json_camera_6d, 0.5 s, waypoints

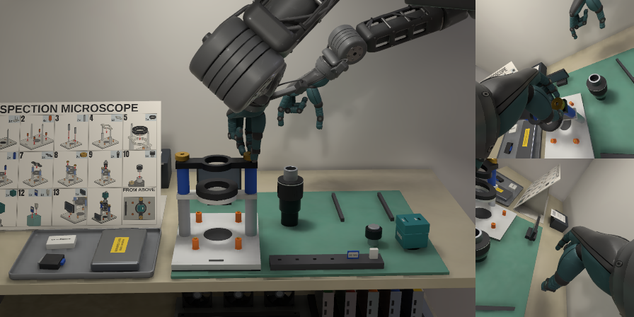R 153 -88 1684, 0 94 35, -97 -8 24, 54, tips 15 -1 124, 15 94 125, 6 43 74, -10 41 66. L 26 -14 1433, 1 94 35, 33 33 -88, 28, tips 16 -25 124, 24 -68 125, 6 -69 125, -10 -41 66. Base. Camera 701, -1 -94 -35
{"right": {"position": [0.153, -0.088, 1.684], "rotation": [-0.251, 0.338, -0.907, -0.968, -0.085, 0.236], "gripper": 0.054, "thumb": [0.015, -0.001, 0.124], "index": [0.015, 0.094, 0.125], "middle": [0.006, 0.043, 0.074], "ring": [-0.010, 0.041, 0.066]}, "left": {"position": [0.026, -0.014, 1.433], "rotation": [0.944, -0.122, 0.307, 0.331, 0.328, -0.885], "gripper": 0.028, "thumb": [0.016, -0.025, 0.124], "index": [0.024, -0.068, 0.125], "middle": [0.006, -0.069, 0.125], "ring": [-0.010, -0.041, 0.066]}, "base": [0.000, 0.000, 0.000]}

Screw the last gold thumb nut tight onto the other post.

{"right": {"position": [0.153, -0.088, 1.684], "rotation": [-0.251, 0.338, -0.907, -0.968, -0.085, 0.236], "gripper": 0.054, "thumb": [0.015, -0.002, 0.124], "index": [0.015, 0.094, 0.125], "middle": [0.006, 0.043, 0.073], "ring": [-0.010, 0.041, 0.065]}, "left": {"position": [0.026, -0.014, 1.433], "rotation": [0.946, -0.119, 0.300, 0.323, 0.326, -0.889], "gripper": 0.024, "thumb": [0.015, -0.026, 0.124], "index": [0.024, -0.067, 0.125], "middle": [0.006, -0.062, 0.125], "ring": [-0.010, -0.041, 0.066]}, "base": [0.000, 0.000, 0.000]}
